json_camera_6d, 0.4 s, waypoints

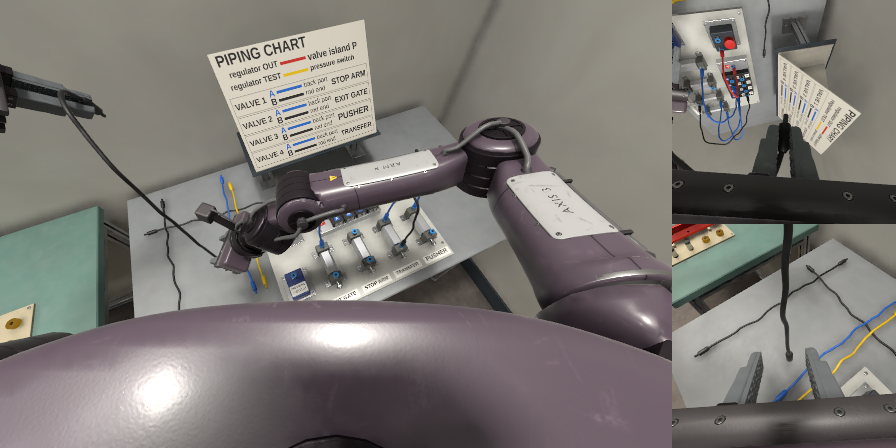R -254 58 535, -71 23 67, 15 -87 46, 43. L -387 -181 366, 50 -8 86, -36 -92 12, 11. Base. Head 0 62. Camera 1565, 0 -47 -88
{"right": {"position": [-0.254, 0.058, 0.535], "rotation": [-0.689, -0.428, -0.585, 0.152, -0.875, 0.460], "gripper": 0.043}, "left": {"position": [-0.387, -0.181, 0.366], "rotation": [-0.786, 0.374, 0.492, -0.362, -0.924, 0.123], "gripper": 0.011}, "base": [0.000, 0.000, 0.000], "head": [0.001, 1.081]}

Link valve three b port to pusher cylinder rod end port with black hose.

{"right": {"position": [-0.274, 0.108, 0.647], "rotation": [-0.655, -0.534, -0.535, 0.347, -0.841, 0.414], "gripper": 0.043}, "left": {"position": [-0.387, -0.181, 0.366], "rotation": [-0.787, 0.372, 0.492, -0.361, -0.925, 0.123], "gripper": 0.000}, "base": [0.000, 0.000, 0.000], "head": [-0.001, 1.082]}
